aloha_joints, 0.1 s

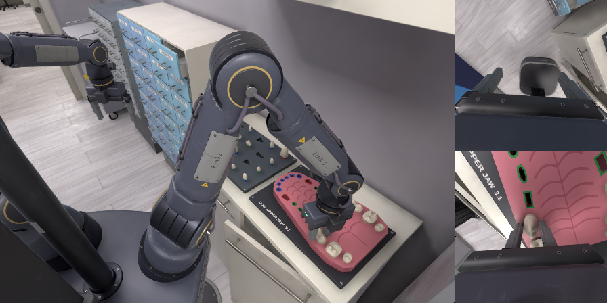R joints 23 6 -56 117 1 40 -100, 136 -526 826, 0 0 -100, 37 -93 0, 33. L joints -22 24 -5 93 -18 70 25, 456 133 955, 0 0 -100, 0 -100 0, 110. Torso joints 427. Base. Camera -257 -352 1454, 74 11 -66, 11 -99 -4
[-0.384, 0.426, -0.083, 1.621, -0.318, 1.222, 0.435, 1.00, 0.393, 0.105, -0.972, 2.041, 0.015, 0.700, -1.740, 0.30, 0.427, 0.000, 0.000, 0.000]

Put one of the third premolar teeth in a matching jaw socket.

[-0.384, 0.425, -0.083, 1.623, -0.318, 1.221, 0.435, 1.00, 0.363, 0.066, -0.979, 2.035, -0.040, 0.730, -1.689, 0.30, 0.427, 0.000, 0.000, 0.000]
